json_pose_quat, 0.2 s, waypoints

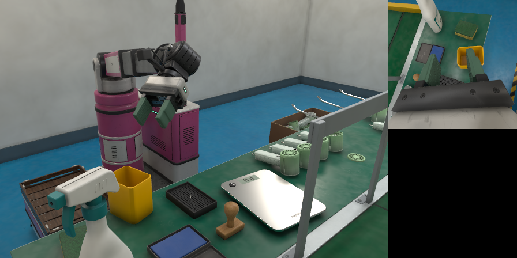R 287 909 983, 75 36 -56, 39 -92 -6, 49. Camera 630 1484 1230, -58 -72 -38, -78 63 0
{"arm": {"position": [0.287, 0.909, 0.983], "rotation": [0.119, -0.867, -0.164, -0.455], "gripper": 0.049}}

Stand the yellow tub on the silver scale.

{"arm": {"position": [0.315, 0.882, 0.949], "rotation": [0.088, -0.894, -0.150, -0.412], "gripper": 0.045}}
